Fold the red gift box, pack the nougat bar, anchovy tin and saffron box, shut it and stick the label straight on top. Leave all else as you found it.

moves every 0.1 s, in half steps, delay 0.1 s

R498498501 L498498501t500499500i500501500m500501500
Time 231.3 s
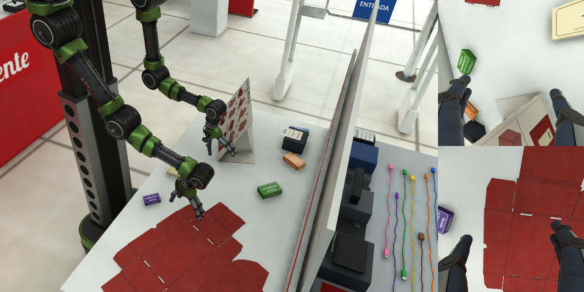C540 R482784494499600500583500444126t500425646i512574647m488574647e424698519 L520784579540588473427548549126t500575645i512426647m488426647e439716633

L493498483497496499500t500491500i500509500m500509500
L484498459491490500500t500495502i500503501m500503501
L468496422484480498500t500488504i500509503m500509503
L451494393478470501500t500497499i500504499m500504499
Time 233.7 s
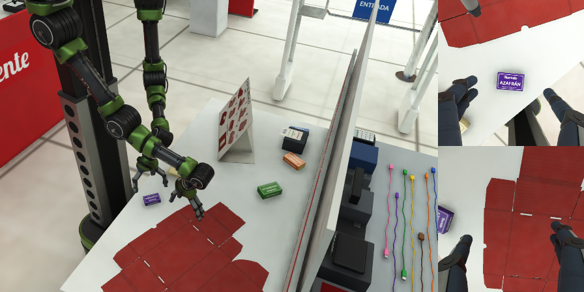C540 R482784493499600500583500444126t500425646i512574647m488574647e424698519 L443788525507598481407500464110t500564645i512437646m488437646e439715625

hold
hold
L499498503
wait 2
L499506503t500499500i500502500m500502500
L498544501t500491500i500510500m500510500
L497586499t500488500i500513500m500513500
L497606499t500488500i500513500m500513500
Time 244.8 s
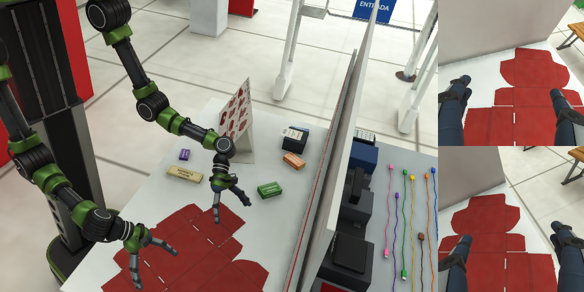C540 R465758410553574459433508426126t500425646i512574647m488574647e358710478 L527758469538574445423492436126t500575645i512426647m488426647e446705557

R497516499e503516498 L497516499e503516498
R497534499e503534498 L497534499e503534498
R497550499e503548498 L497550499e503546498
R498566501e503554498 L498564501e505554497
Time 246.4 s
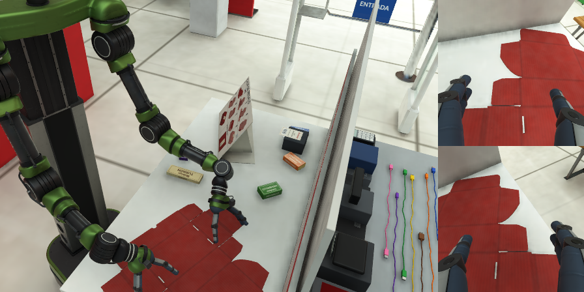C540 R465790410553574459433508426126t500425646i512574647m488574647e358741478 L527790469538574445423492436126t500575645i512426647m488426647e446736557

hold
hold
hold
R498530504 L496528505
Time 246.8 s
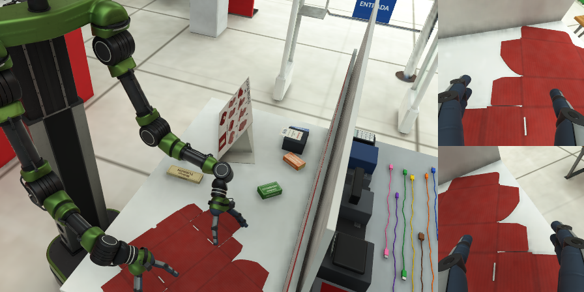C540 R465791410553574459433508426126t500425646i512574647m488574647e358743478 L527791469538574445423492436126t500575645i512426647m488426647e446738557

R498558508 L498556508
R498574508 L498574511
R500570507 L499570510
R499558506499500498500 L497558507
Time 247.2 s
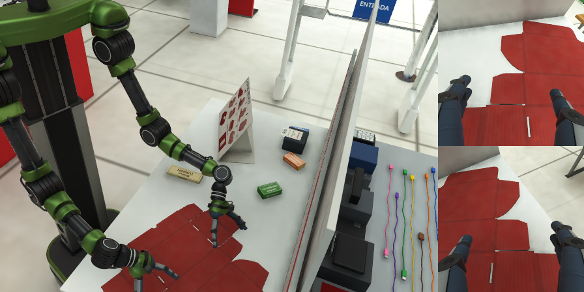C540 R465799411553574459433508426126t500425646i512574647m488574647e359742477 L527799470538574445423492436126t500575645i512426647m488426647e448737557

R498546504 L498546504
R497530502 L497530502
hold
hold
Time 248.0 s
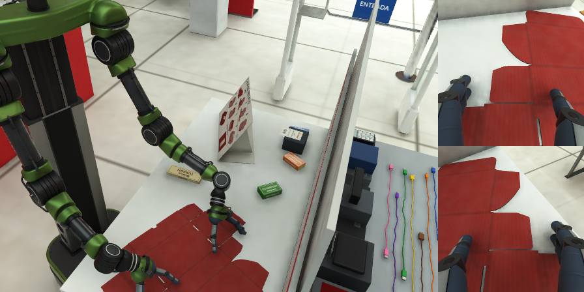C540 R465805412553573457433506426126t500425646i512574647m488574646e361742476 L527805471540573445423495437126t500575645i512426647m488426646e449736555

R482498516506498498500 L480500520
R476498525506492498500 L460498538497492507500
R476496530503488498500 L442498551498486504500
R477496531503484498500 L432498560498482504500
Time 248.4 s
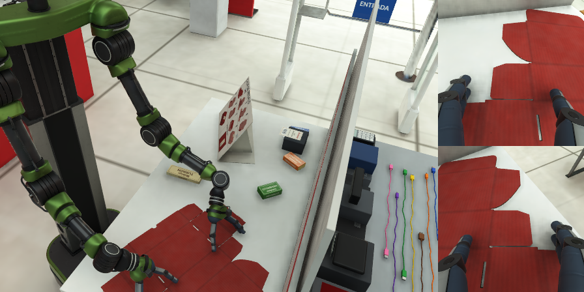C540 R463805413554574459434506425126t500425646i512574647m488575646e358743479 L524805474540574446424494435126t500575645i512426647m488424646e442740560

R479498530503480498500m500498501 L428500565498480504500m500503501
R481498529502480499500 L428500565498478504500
R481500526502480499500m500498501 L429500564498478501500
R482500528500480500500 L428502562498478501500
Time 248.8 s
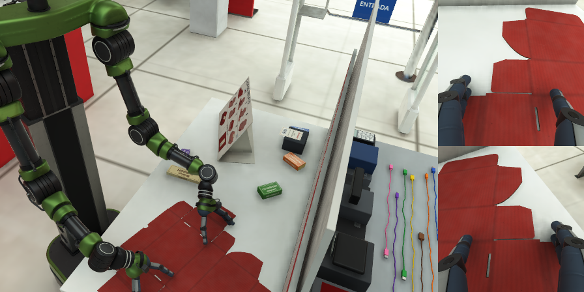C540 R460805418558574466443507419126t500425646i512574647m488574647e355744480 L514805483545574450431493428126t500575645i512426647m488426647e427746569

R482500528502478499500 L429502564498478501500
R482500528502478499500 L428502565499478503500
R484500527502478499500 L428502565499478503500
R484500527500480500500 L428502565498478501500
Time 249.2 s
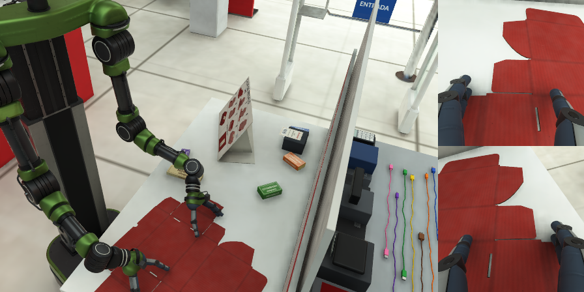C540 R457805423562574473452507412126t500425646i512574647m488575647e354744480 L503805493551574456440494420126t500575645i512426647m488426647e412749579

R484500527500480500500m500498501 L429502564497478502500
R482500528500480500500 L429502564497478502500
R476500530502480499500 L427502564498478501500m500501500
R459500533502484499500 L417502560499482503500
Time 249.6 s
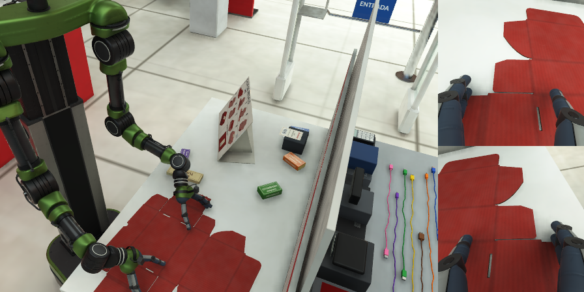C540 R455805427564574480462507408126t500425646i512574647m488574647e352745481 L493805503555574461449493414126t500575645i512426647m488427647e398748587

R438500537m500498500 L407502555
R417500541 L399502553
R402500544m500498500 L392502550
R394500546 L389502549
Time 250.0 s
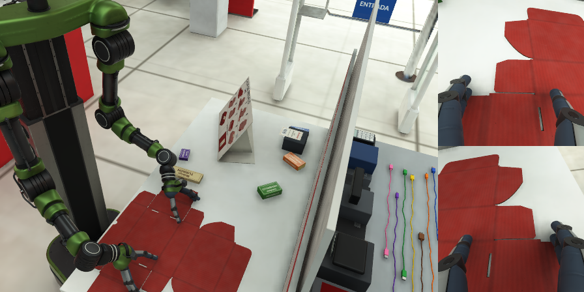C540 R446805433566574483468507406126t500425646i512574647m488573647e344747488 L479805512558574465454494411126t500575645i512426647m488426646e386744598

R393500547 L388500548
R393500547m500501500 L390500547m500501500
R394500546 L391502546
R407500540 L405500541
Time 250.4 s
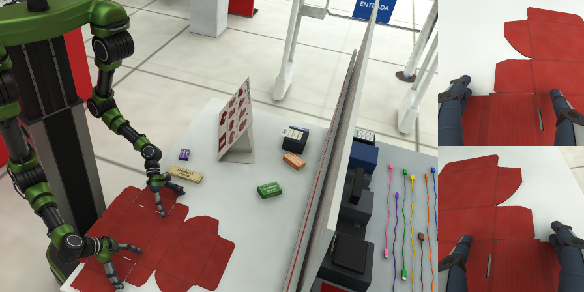C540 R429805440566574484468508406126t500425646i512574647m488573647e333749500 L462805519558574465455494411126t500575645i512426647m488426646e377737611

R423500532 L423500535m500500501
R452500521 L450500522
hold
Rm500501500
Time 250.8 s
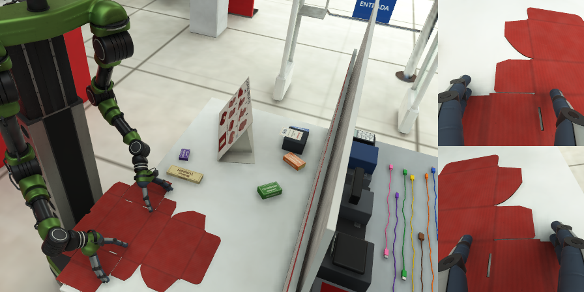C540 R417805445566574484468508406126t500425646i512574647m488573647e328748508 L451805524557574465455493411126t500575645i512426647m488425647e376733621

L494502502
hold
hold
Lm500502501
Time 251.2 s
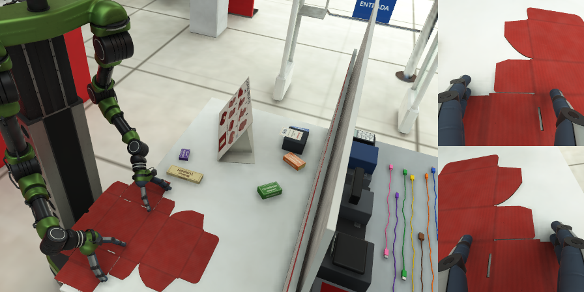C540 R417805445566574484468508406126t500425646i512574647m488574647e328748508 L450805524558574465454494411126t500575645i512426647m488425647e376732621

Rm500501499
R496500500 L496500500m500503500
R492500503 L492500503
R492492503500500500500 L492492503
R498476501 L496476500
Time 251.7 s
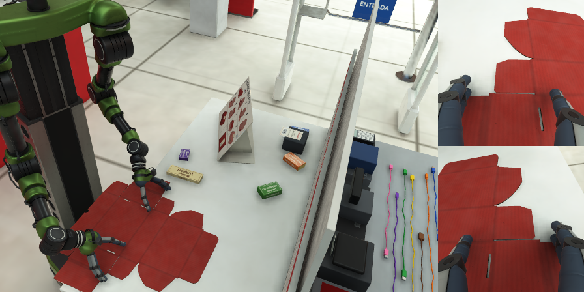C540 R416805445565574484468508406126t500425646i512574647m488574646e328748508 L450805524557574465454493411126t500575645i512426647m488426646e376732622

R503450501 L499450498
R504422500 L503422498m500499500
R503422501 L502422499
R500444500 L500444500
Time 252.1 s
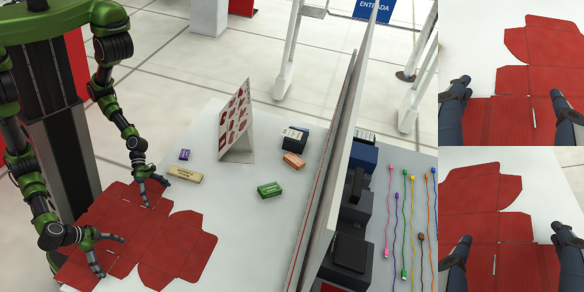C540 R417795445565574484468508406126t500425646i512574647m488574646e327748509 L450796524557574465455493411126t500575645i512426647m488427646e374730624

hold
L500490500
hold
hold
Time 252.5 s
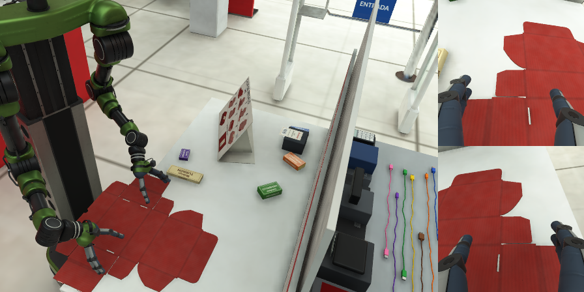C540 R417792445565574484468508406126t500425646i512574647m488574646e327748510 L450792524557574465455492411126t500575645i512426647m488426646e374730624

hold
B496494506
B488485516
B479474528
B471465538
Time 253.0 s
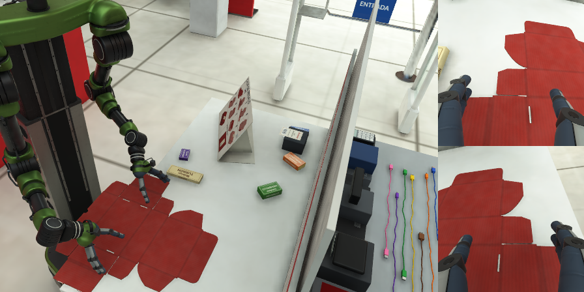C540 R416792446565574486471507405126t500425646i512574647m488574646e322748507 L447793526558575466458492410126t500575645i512426647m488426646e364730624

B465456546
B462451551
B461448554
B461448555
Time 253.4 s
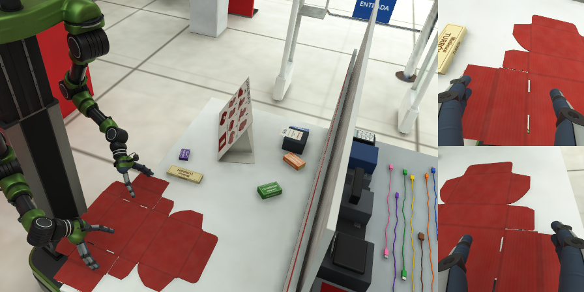C540 R405792451567574494484508402126t500425646i512574647m488574646e305748498 L425792534562574474470492405126t500575645i512426647m488426646e330730620

B463451552
B467457546
B472465538
B479475528
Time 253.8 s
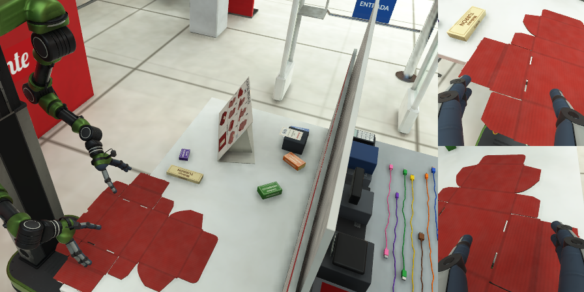C540 R396792454568574504498508400126t500425646i512574647m488574646e290748488 L403792539565574484484493402126t500575645i512426647m488426646e299730611

B488486516
hold
hold
hold
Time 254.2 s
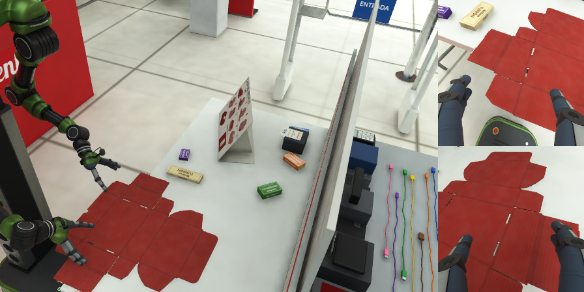C540 R393792455567574507502508400126t500425646i512574647m488574646e288748485 L397792540566574486488493401126t500575645i512426647m488426646e292730609

hold
L496498499500500498500
hold
hold
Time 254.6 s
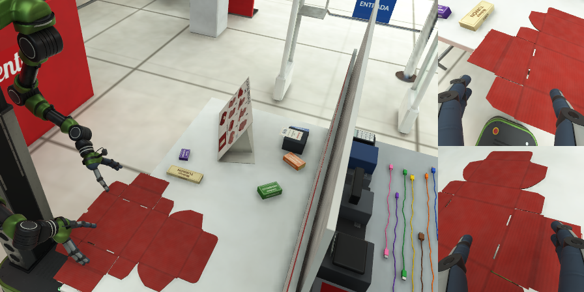C540 R394792455567574507502508400126t500425646i512574647m488574646e288748485 L398792541566574486488492401126t500575645i512426647m488426646e293730609

hold
hold
R535484472508508492500t500503500i500497500m500495501 L517504476499492521500
R569466441517514484500t500512500i500489500m500487501 L532506450498484544500
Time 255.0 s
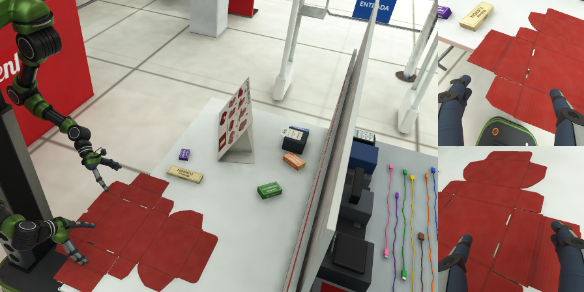C540 R394792455567574507502508400126t500425646i512574647m488574646e288748485 L398792540566574486488492401126t500575645i512426647m488426646e293730609

R601450413524522478500i500488500m500487500 L549508425496476562500
R615444402527524475500t500511500i500489500m500489500 L557512417496470573500
R606442406535516474500t500511499i500490499m500490499 L561512415497468577500
R586440419545506473500t500511500i500489500m500489500 L558512413495468579500
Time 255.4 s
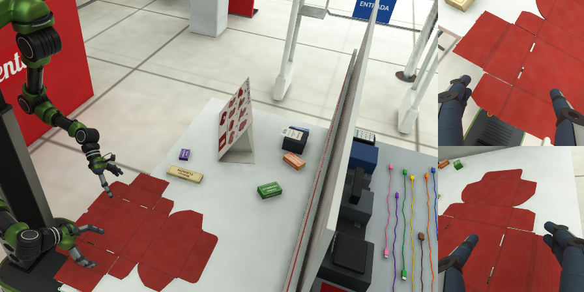C540 R409785442576565508493521402105t500438646i512560647m488560647e301748475 L404795530541591491503488401126t500575645i512426647m488426646e313742598

R557440436555490471500t500511500i500489500m500489500 L557510415495468579500
R534438451565476471500t500512500i500488500m500488500 L557510415495468577500
R517440459569466468500t500511500i500489500m500488500 L557512415495470577500
R510440463571464470500t500511500i500488500m500489500 L553516418494470575500
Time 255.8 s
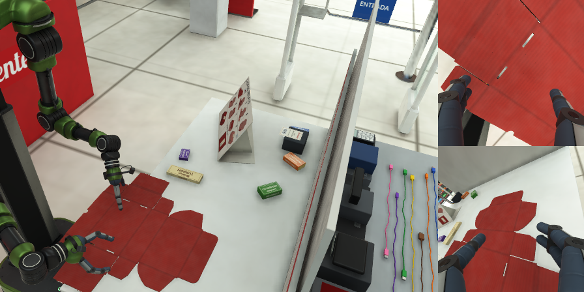C540 R419775433583547530503550413077t500452646i512547647m488546647e315745460 L413798516501600492525492403126t500575645i512426647m488426646e338749581

R506452472556472475500t500505500i500496500m500496500 L536524434497476558500
Rt500501500m500499500 L513532458498486535500
Rt500504500i500497500m500497500 L489542480
Rt500513498i500490499m500490499 L475548491
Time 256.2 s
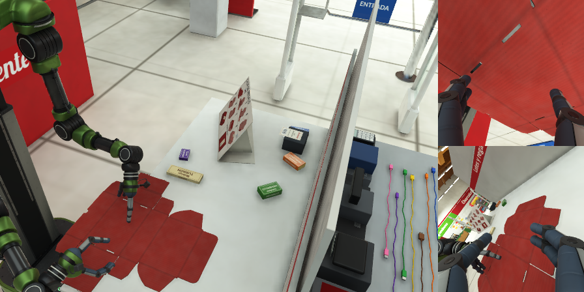C540 R420768429581525552522571433064t500459646i512540647m488540647e323740449 L418802505472595489537500407126t500575645i512426647m488426646e352748573

Rt500502500i500499500m500499500 L473538500492500483500
Rt500499500i500499500m500499500 L478520503484500465500
Rm500503500 L481504506477500446500
Rm500501500 L479502509472500439500
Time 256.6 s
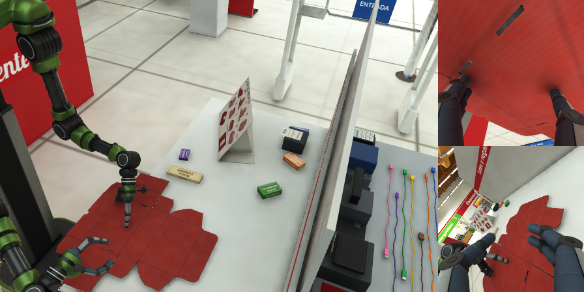C540 R420768429581524553522571433056t500463645i512537647m488536647e323740449 L415806505481597485537493407126t500575645i512424646m488426646e344748577

L480502511470500433500
L480504511468500433500i500503501
L480506511468500431500i500504502
L482506510468500433500i500505502
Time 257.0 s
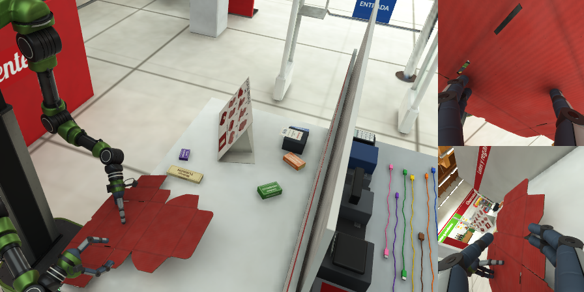C540 R420768429581524553522571433057t500462646i512537647m488537646e323740449 L412805505515595471530468410126t500575645i512423645m488426646e328747589

L488508511474498448500i500506502
Li500507503
Li500508503
L504506501495500495500
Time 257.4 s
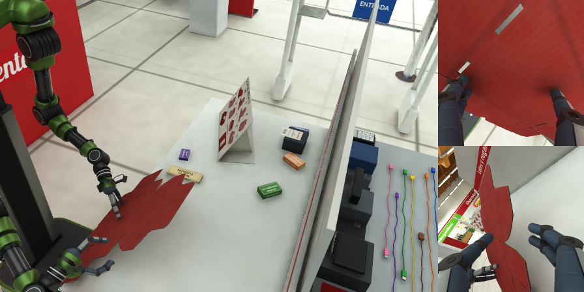C540 R420768429581524553522571433057t500462646i512537647m488537646e323740449 L410805506538584461520452415126t500577645i512424646m488426646e321745595

Lt500498501i500507503
hold
Lt500497501i500508503
Lt500496502
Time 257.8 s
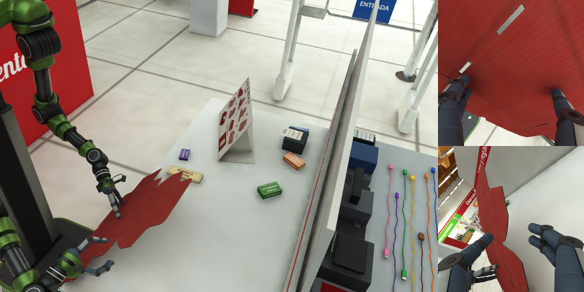C540 R420768429581524553522571433057t500462646i512537647m488537646e323740449 L410805507539583461519451415126t500577645i512425646m488426646e321745596

Li500508503
hold
R502500502 Lt500495502
Li500509503
Lt500495502
Lt500495502i500509504
Lt500495502
Li500510504
Lt500495502
R511502512500496500500t500493500i500507500m500507500 Lt500494502
R531508536500492500500t500485500i500515500m500515500 Li500511504
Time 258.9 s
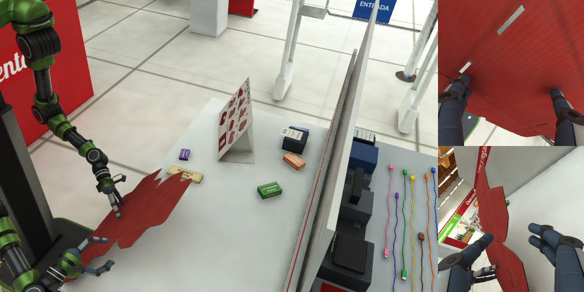C540 R420768429581524553522571433059t500461646i512537647m488538647e324740449 L410805507539583461519451415126t500576645i512425646m488426646e321745596

R551514562500486500500t500478500i500523500m500523500
R565518580500482500500t500474500i500527500m500527500
R573520586500480500500t500478501i500524500m500524500
R573520588500480500500t500486500 Li500512504
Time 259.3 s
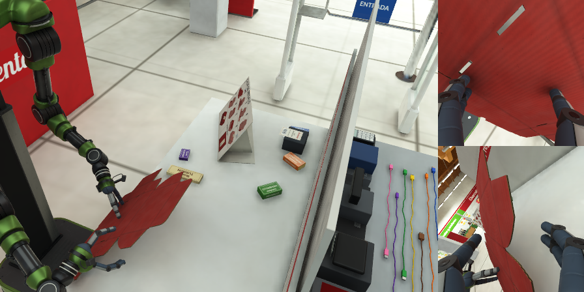C540 R429770440576524560528571436116t500433646i512566647m488567647e331737448 L410805507539583461520451415126t500575645i512425646m488426646e321745596

R566522583493480497500t500492499i500508499m500507499 L505506497498502502500
R543528572478480484500 L509506496502502510500
R520532561461480472500i500501500m500501500 L511506495504502520500
R499538551448480462500 L513506495509502529500
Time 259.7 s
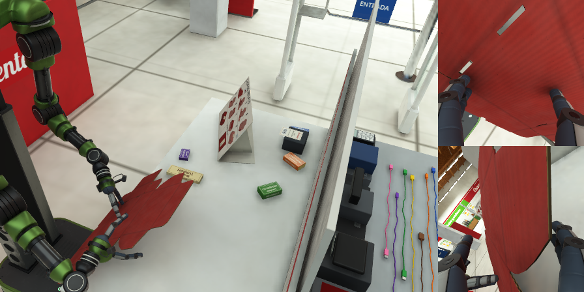C540 R437774452571525566540563433126t500425646i512574647m488573646e341732447 L411805507535586463522454414126t500575645i512425646m488426646e322745595

R489540543441478458500 L515506495511502532500i500512504
R486542536441478458500 L515506495512502536500t500496502i500513504
R484542528442478460500i500499500 L515508495514502536500
R486544520446478461500 L515510495515502538500
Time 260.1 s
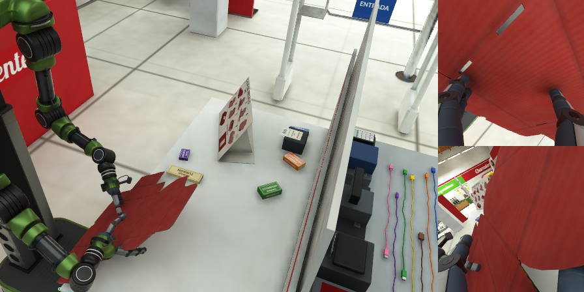C540 R435781458570529566559529425126t500425645i512575646m488574647e340733450 L412805506518593468529464411126t500575645i512425646m488426646e327747589

R485544514448478462500i500498500 L515510495517502537500t500496502i500514504
R484544510451476466500 L513512495517502539500
R481544506456476467500i500498501 L513512495517500539500
R478542503464476467500 L513514495519500539500
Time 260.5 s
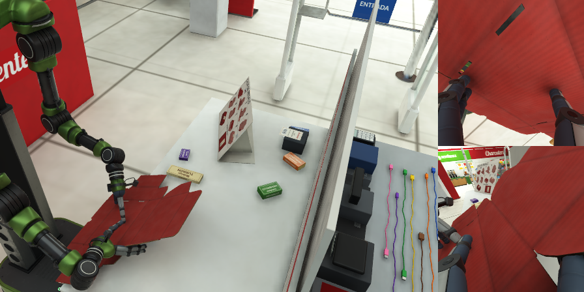C540 R432788460567532566571497430126t500425645i512575646m488574647e340734451 L413806506499597475535477409126t500575646i512426646m488426646e336748583

R474542502474476467500 L513514495519500539500
R470542503480474468500i500496502 L511514495519500539500
R468536503485476469500 L510514498516502535500
R467524508487480468500i500493503 L508512498512502528500i500514505
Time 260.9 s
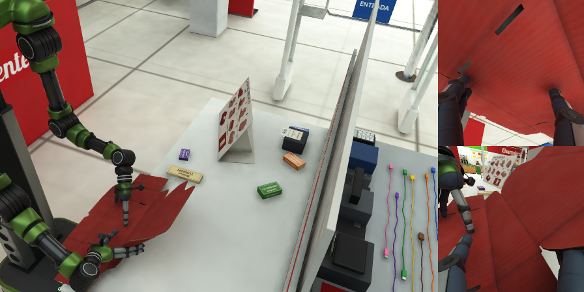C540 R428794459564528572577475441126t500425645i512578645m488574647e342732449 L414806505479596484538493408126t500574646i512425646m488426646e347748576

R466512514491486469500 L504510501508502517500i500515505
R465502518495488468500i500492504 Lt500498501
R466496520499492467500i500491504 L498508502503500503500
R470494521499494469500i500490504 Li500515505
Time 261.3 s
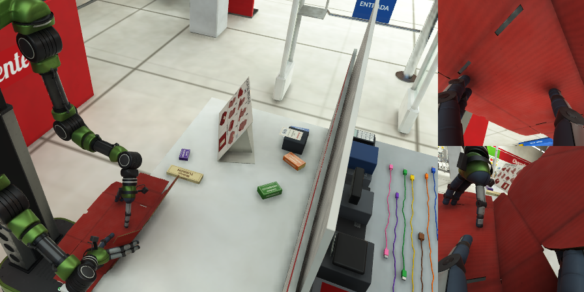C540 R423795461562520576576460448126t500425645i512578645m488574647e338735451 L415807505471595488538500408126t500574646i512426646m488426646e351748573

R474494522499496469500i500489504 Lt500499500i500515505
R481492523497498470500
R485492524495500470500i500490504
R488492521493502471500 L498508502
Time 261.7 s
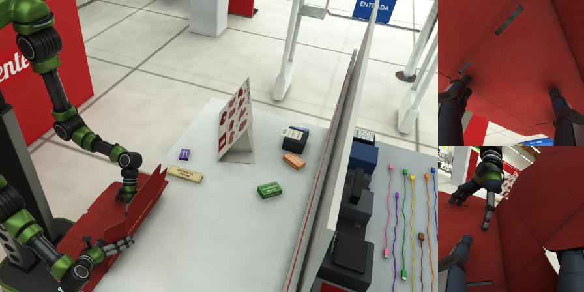C540 R419794464564509577568448449126t500425645i512575646m488574647e333738454 L415807505471595489539501408126t500575646i512427647m488426646e351748573

R495492513488500464500i500491504
R507492494475496452500
R516496482465494446500i500492503 Li500512504
R516508482463494453500
